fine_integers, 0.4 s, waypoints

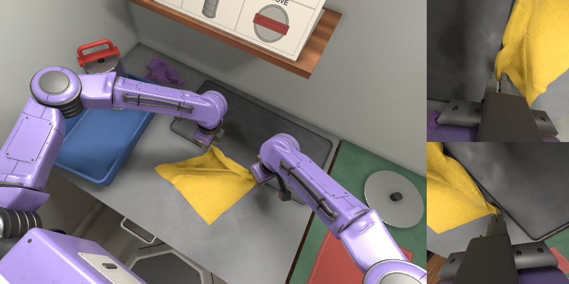R 524 -95 54, 0 0 -100, 87 -50 0, 2. L 530 110 59, 0 0 -100, -100 -8 0, 10. Base. Camera 219 -79 798, 40 22 -89, 55 -84 4
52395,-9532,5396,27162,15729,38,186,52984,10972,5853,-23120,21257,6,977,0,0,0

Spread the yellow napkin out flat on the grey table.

52751,-8344,5263,28087,14102,41,0,54688,12580,5572,-25273,18664,22,647,0,-1,1
